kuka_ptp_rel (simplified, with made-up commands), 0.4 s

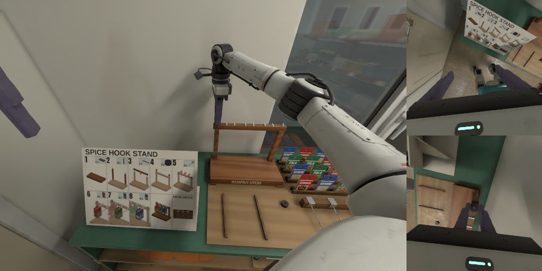R joints 95 37 -78 47 -97 104 -52, 601 -381 1062, 0 0 -100, 88 -48 0, 26. L joints 149 25 -118 82 140 -101 48, 414 150 1279, 0 0 -100, 0 -100 0, 128. Torso joints 401. Base. Head -30 36. Camera 146 -44 1386, 70 -41 -59, -50 -87 0

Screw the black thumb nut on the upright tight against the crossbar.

R: PTP_REL {A1 -0.01, A2 0.07, A3 -0.01, A4 0.12, A5 0.04, A6 -0.01, A7 0.04}
R: GRIP(41.2)
